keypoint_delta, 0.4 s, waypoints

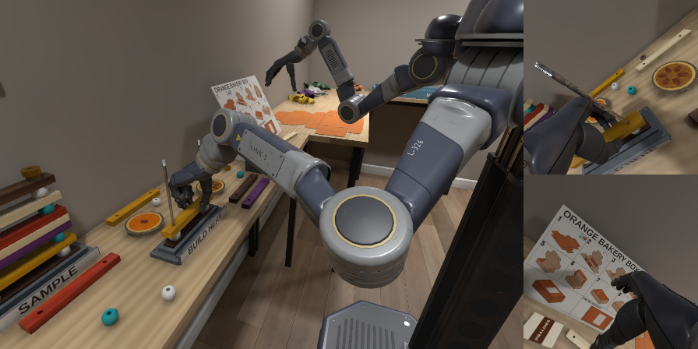R 80 159 1123, -8 99 7, -91 -10 41, 96, tips 15 -12 123, 21 106 124, 4 106 125, -13 107 122, -28 104 102. L -150 354 537, 0 100 0, 94 0 -34, 18, tips 15 -30 124, 25 -63 125, 6 -63 125, -10 -43 56, -22 -42 51. Base. Camera 412, 1 44 90, 100 -2 0

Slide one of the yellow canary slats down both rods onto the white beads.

R499500500501500500501500500t500500500i500500500m500500500r500500500 L500501500504500499496501502t500502500i500498500m500498500r500500500l501501501 B500500500
